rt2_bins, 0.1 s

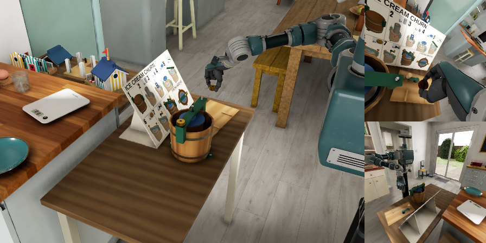R 534 -384 209, 1 0 -100, 89 -45 1, 12, tips 15 28 124, 15 65 125, 7 45 63, -10 42 56, -22 41 51. Base. Camera 136 805 890, 34 -75 -56, -91 -42 2

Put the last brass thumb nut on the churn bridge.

0 131 141 132 128 128 137 255 128 128 128 128 128 128 128 128 128 128 128 128 128 128 128 128 128 128
